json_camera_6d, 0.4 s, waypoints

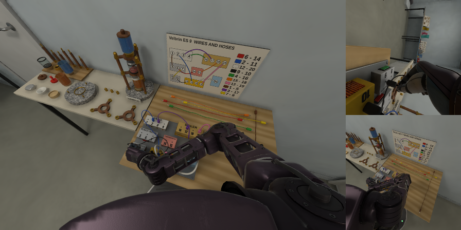R -159 148 573, -7 -30 95, -100 7 -5, 0, tips 12 34 106, 13 46 106, 6 37 63, -8 34 55, -18 33 50. Base. Head -5 57. Camera 646, 0 -54 -84
{"arm": {"position": [-0.159, 0.148, 0.573], "rotation": [0.054, 0.952, 0.303, -0.996, 0.071, -0.046], "gripper": 0.000, "thumb": [0.012, 0.034, 0.106], "index": [0.013, 0.046, 0.106], "middle": [0.006, 0.037, 0.063], "ring": [-0.008, 0.034, 0.055], "little": [-0.018, 0.033, 0.050]}, "base": [0.000, 0.000, 0.000], "head": [-0.084, 0.999]}

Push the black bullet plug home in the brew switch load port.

{"arm": {"position": [-0.157, 0.154, 0.582], "rotation": [0.055, 0.952, 0.301, -0.996, 0.071, -0.045], "gripper": 0.000, "thumb": [0.015, 0.058, 0.094], "index": [0.019, 0.021, 0.094], "middle": [0.006, 0.037, 0.059], "ring": [-0.008, 0.034, 0.052], "little": [-0.017, 0.033, 0.048]}, "base": [0.000, 0.000, 0.001], "head": [-0.086, 0.999]}
